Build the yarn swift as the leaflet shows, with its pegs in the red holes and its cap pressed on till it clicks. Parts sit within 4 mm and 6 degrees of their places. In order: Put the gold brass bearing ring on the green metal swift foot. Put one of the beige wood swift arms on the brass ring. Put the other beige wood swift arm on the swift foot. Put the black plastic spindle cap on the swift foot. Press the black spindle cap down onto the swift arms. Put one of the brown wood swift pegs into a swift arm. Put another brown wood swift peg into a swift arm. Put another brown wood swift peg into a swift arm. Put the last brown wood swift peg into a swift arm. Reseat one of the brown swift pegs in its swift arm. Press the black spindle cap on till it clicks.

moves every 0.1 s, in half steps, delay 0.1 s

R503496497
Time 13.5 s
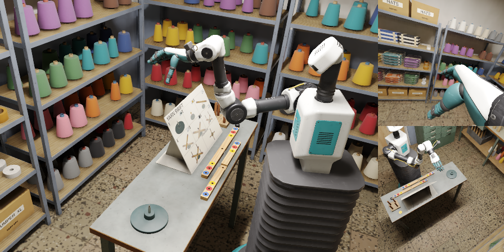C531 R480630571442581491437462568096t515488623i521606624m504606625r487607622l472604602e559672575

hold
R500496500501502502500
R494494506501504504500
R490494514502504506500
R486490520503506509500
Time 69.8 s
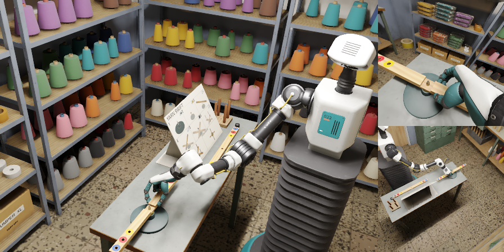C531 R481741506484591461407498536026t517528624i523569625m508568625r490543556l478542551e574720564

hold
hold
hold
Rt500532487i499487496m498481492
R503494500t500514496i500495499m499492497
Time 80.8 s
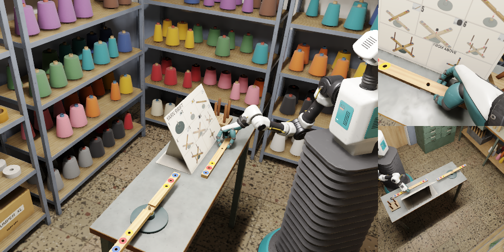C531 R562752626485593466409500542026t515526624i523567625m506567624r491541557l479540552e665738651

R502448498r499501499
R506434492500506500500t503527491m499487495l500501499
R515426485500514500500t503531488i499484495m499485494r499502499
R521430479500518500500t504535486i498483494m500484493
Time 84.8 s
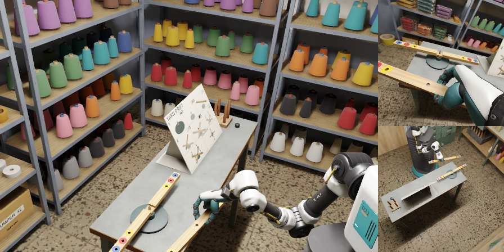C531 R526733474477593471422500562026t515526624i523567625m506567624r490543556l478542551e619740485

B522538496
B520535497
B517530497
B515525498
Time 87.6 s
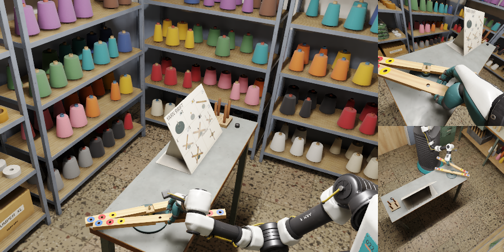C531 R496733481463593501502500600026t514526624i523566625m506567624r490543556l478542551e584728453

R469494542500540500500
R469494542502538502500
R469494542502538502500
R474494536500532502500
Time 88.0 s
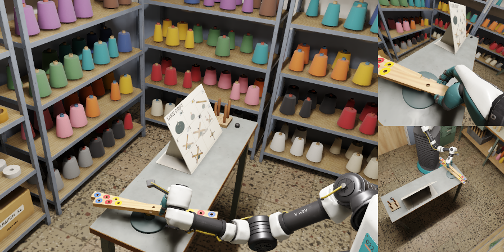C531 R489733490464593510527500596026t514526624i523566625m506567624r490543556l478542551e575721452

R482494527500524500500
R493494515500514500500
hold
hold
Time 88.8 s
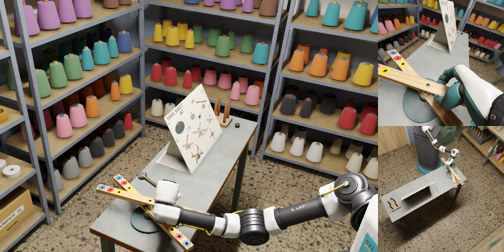C531 R486733495466593515542500591026t514526624i523566625m506567624r490543556l478542551e567713452

hold
hold
hold
hold
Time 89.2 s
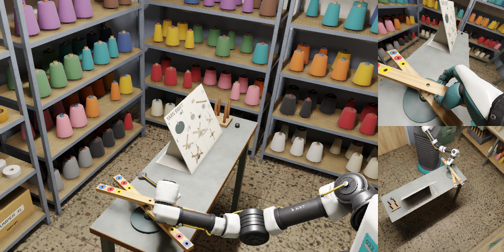C531 R486733495466593515542500591026t514526624i524566625m506567624r490543556l478542551e567713452

hold
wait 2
R504494502502492502500
R502494504500482502500
R503494508500474502500
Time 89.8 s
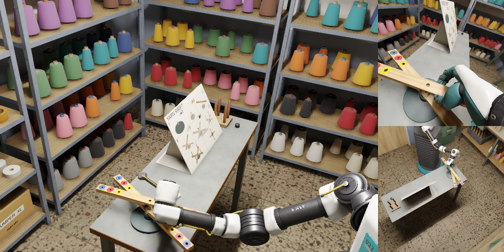C531 R486733495466593515540500592026t515526624i524566625m506567624r490543556l478542551e568713452

R501494510500466504500
R503496510500464504500
R503494510498462504500
R501494510498462504500
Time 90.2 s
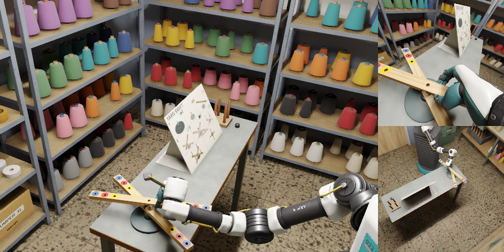C531 R485733497461592505514501599026t515526624i524566625m506567624r490543556l478542551e576719460

R501494510500462504500
R501494510500462504500
R501494510500464504500
R501496510500464504500
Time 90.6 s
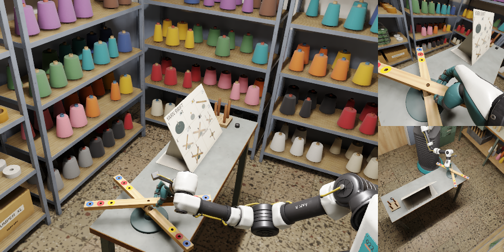C531 R485732499460591494489501599026t515526624i524566625m506567624r490543556l478542551e581721468

R499496510498462504500
R499494510498462504500
R501494510500462504500
R501494510500462504500
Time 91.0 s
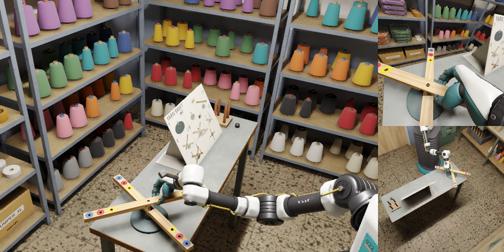C531 R484733501461590483463501593026t515526624i524566625m506567624r490543556l478542551e588719479

R501494508498464504500
R500494506498470502500
R500494506498478502500
R500494504500488502500
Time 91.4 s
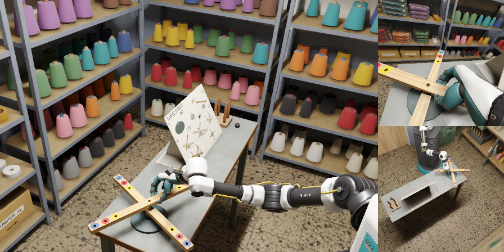C531 R484733503465590473440501580026t515526624i524566625m506567624r490543556l478542551e594715490

hold
hold
hold
hold
hold
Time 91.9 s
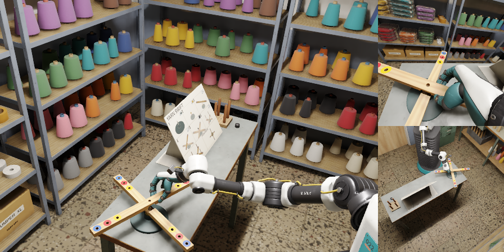C531 R484732503466589471436500577026t515526624i524566625m506567624r490543556l478542551e595713492

R502498498
R502502498498498500500
R500504500
R500506502498498500500
R500506500
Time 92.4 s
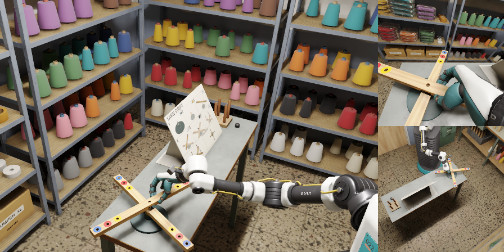C531 R484734503466589470435501576026t515526624i524566625m506567624r490543556l478542551e595713491

R502506498500498502500
R502506498
R502506498
R502506498
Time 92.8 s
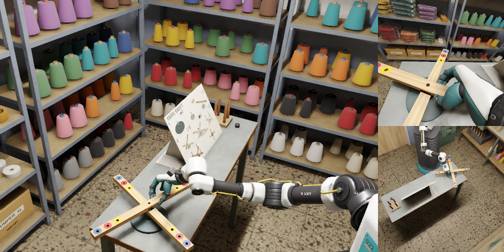C531 R483736504466589469434501575026t515526624i524566625m506567624r490543556l478542551e595714491

R504506498
R504508498
R502508498
R502506500
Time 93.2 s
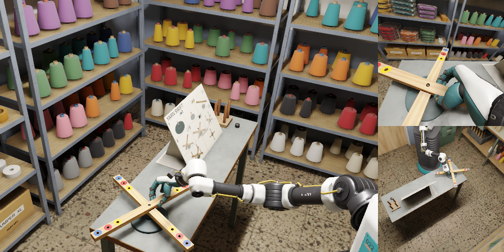C531 R483739503466589469434501575026t515526624i524566625m506567624r490543556l478542551e595715490

R502506498
R502506498
R502506498
R502504498
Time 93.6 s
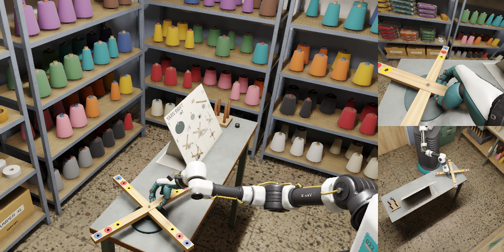C531 R483741503466589469434501575026t515526624i524566625m506567624r490543556l478542551e596716490

hold
hold
R502500498t505530489i498485495m499486495
Rt502512497i499494498m500495498
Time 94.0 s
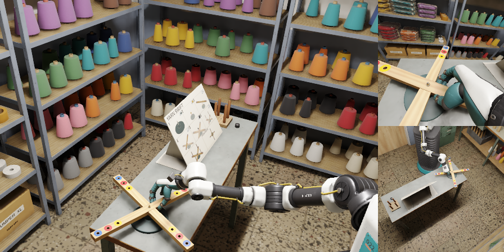C531 R483742504466589469434501575026t515526624i524566625m506567624r490543556l478542551e596716489

Rt500499500i500501500m500501500
Rt500497500i500503500m500503500
Rt500496500i500505500m500505500
Rt500491500i500510500m500509500r500499502l500499501
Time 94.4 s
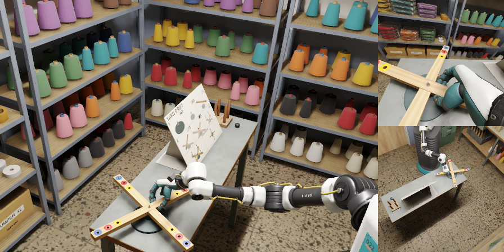C531 R483742504466589469434501575030t515523624i524568625m506569624r490543556l478542551e596716489

Rt500493500i500506500m500506500r500498506l501498505
Rt500497501i500503501m500503501r500499504l500499504
R502494498r501497504l501499506
R502482498t500501500r501498504
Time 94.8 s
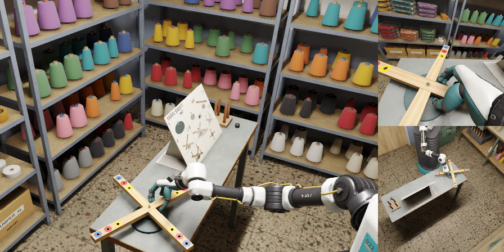C531 R483742503466589469434501575045t515516624i524576625m506576625r490541560l478540554e596716489

R502466498l501499504
R504446498500502500500r500500502l500500502
R510432499500506500500r499500502
R524436498500516504500
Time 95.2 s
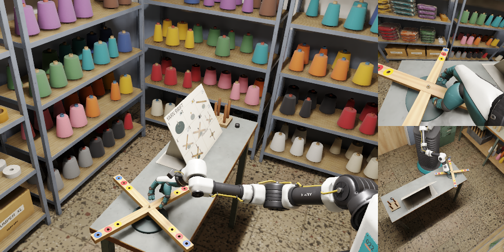C531 R483737503466589469435501576044t515517624i524576626m506576625r491539564l479539559e595714491

R538450495498526506500r500501501
R546462493499532508500
R544462493499532508500
R538468495499528508500
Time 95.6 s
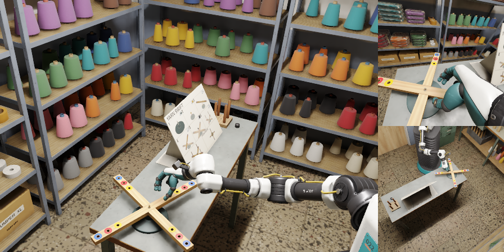C531 R490726503457587475449499586044t515517624i524576626m506576625r490540566l479539560e600711497

R528476496498520506500
R516484497498510502500
R506492498500504500500
hold
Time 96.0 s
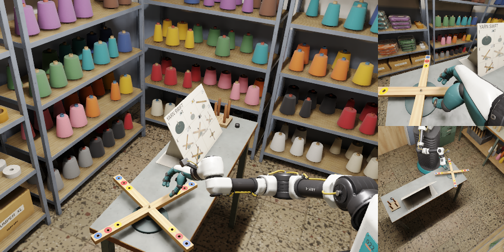C531 R495721503450585481462498593044t515517624i524576626m506576625r490540566l479539560e604709500

hold
hold
hold
hold
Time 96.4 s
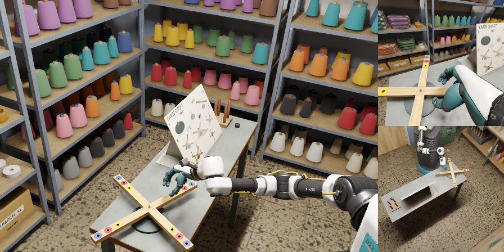C531 R495721503450585482463498593044t515517624i524576626m506576625r490540566l479539560e604710500

Rt500499500i500502500m500499499
Rt500493501i498510501m499487493
Rt500482501i495520500m499474478
Rt500475499i494524498m500471459
Rt500479498i494519497m500482463
Ri498510498m500494476
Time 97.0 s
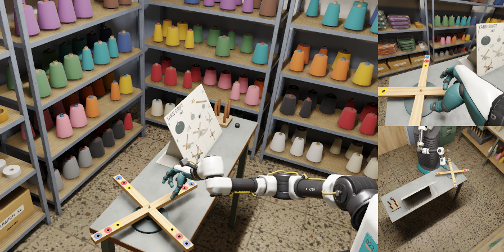C531 R495721503450585482463498593057t515500625i519596626m505549600r490540566l479539560e604710500

Ri498503499m501500489
hold
hold
B500499499
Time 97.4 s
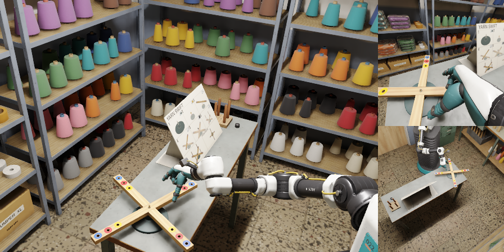C531 R495721503450585482463498593071t515488623i516606624m506544575r490540566l479539560e604710500

B498497498
B497493496
B495489494
B494486492
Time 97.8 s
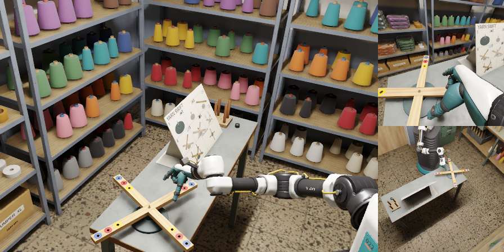C531 R496721505450585482463498593072t515488623i515605624m506544574r490540566l479539560e605710502

B492484490
B491480488
B489477487
B488475485
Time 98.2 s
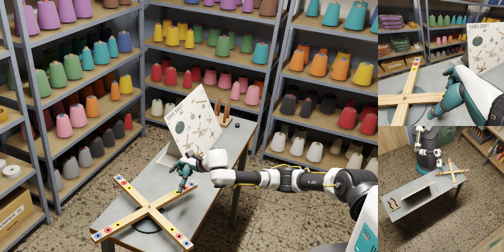C531 R502721518450585484466498594072t515488623i515605624m506544574r490540566l479539560e611709511

B487472483
B486470482
B484467480
B483466479
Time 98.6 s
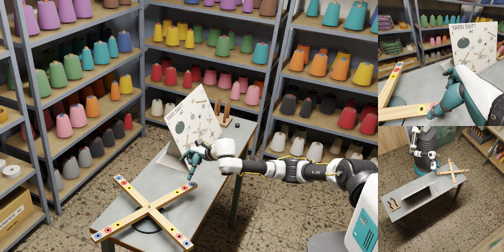C531 R512721538449585486471498596072t515488623i515605624m506544574r490540566l479539560e620710525

B483464478
B482463478
B481461477
B481460476
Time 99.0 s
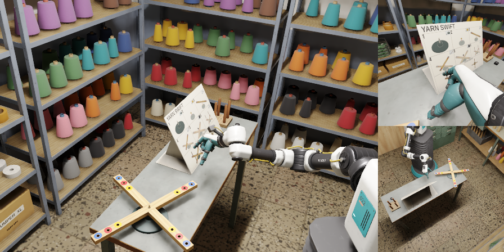C531 R526721563448585490477498597072t515488623i515605624m506544574r490540566l479539560e633710543

B481460475
B480459475
B480459475
B481459476
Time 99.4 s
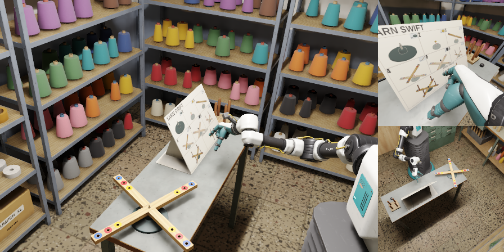C531 R545721591448585494485498599072t515488623i515605624m506544574r490540566l479539560e650710563

B481459476
B481460476
B481462477
B482463477
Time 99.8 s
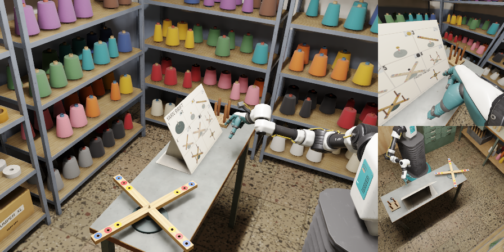C531 R565721617447585497492498600072t515488623i515605624m506544574r490540566l479539560e668710581

B483464478
B484466479
B485468481
B486470482
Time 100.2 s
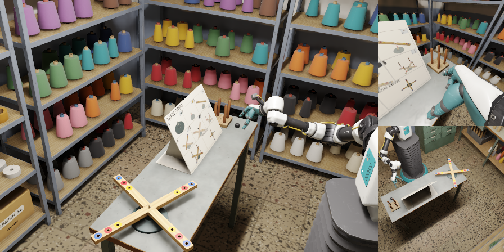C531 R585721638447585501499498600072t515488623i515605624m506544574r490540566l479539560e685710596

R498496496500500500500 B487473484
B488476486
B489478487
B491481488
